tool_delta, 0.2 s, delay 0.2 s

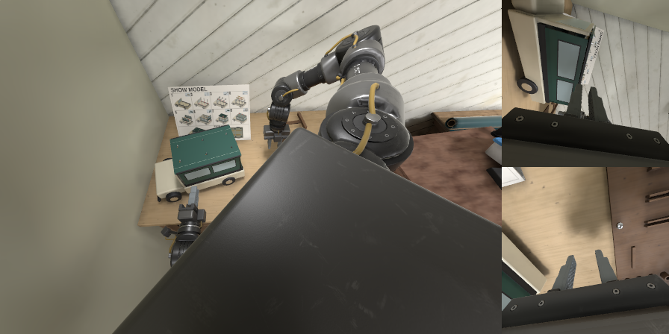R 113 655 541, 0 100 -1, 100 0 7, 36. L -203 572 261, -7 7 100, -3 -100 6, 13. Base. Head -52 57. Camera 789, 0 84 54, 100 0 0

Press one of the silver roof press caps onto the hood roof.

R511584558500500500500 L500500500 B500500500 E500500
